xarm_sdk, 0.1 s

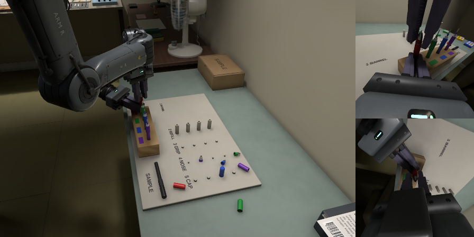R 208 91 912, 0 0 -100, 88 48 0, 19. L 201 97 858, 79 -57 -20, -58 -81 0, 11. Base. Camera 176 -724 1409, 17 78 -60, 98 -20 0
right.set_servo_cartesian([207.8, 91.2, 911.6, 179.9, -0.1, 118.8])
right.set_gripper_position(176)
left.set_servo_cartesian([201.0, 96.7, 858.1, 179.1, -78.2, -34.8])
left.set_gripper_position(98)
base.move(0.0, 0.0, 0.0)

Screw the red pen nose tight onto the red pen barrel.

right.set_servo_cartesian([208.2, 91.1, 911.5, 179.9, -0.1, 125.3])
right.set_gripper_position(67)
left.set_servo_cartesian([201.0, 96.5, 858.0, 179.1, -78.2, -34.9])
left.set_gripper_position(0)
base.move(0.1, -0.1, 0.0)
